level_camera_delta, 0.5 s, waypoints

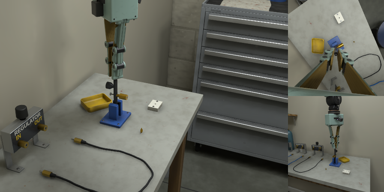R -71 434 939, 0 100 0, 51 0 -86, 12. Camera 606, 1 48 88, 100 -3 0

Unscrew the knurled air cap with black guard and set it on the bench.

R500498500500408500488
